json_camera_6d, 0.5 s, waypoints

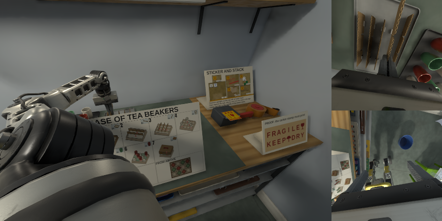R 365 123 43, 0 81 59, 61 47 -64, 110. L -312 13 686, 0 80 60, -94 20 -26, 2. Base. Head 52 36. Camera 523, 0 -80 -59
{"right": {"position": [0.365, 0.123, 0.043], "rotation": [0.789, -0.365, 0.495, 0.615, 0.468, -0.635], "gripper": 0.110}, "left": {"position": [-0.312, 0.013, 0.686], "rotation": [0.331, 0.563, -0.757, -0.944, 0.198, -0.264], "gripper": 0.002}, "base": [0.000, 0.000, 0.000], "head": [0.909, 0.636]}

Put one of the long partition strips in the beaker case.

{"right": {"position": [0.366, 0.124, 0.043], "rotation": [0.789, -0.365, 0.495, 0.615, 0.468, -0.635], "gripper": 0.110}, "left": {"position": [-0.232, -0.048, 0.667], "rotation": [0.630, 0.461, -0.625, -0.777, 0.372, -0.508], "gripper": 0.000}, "base": [0.000, 0.000, 0.000], "head": [0.909, 0.636]}
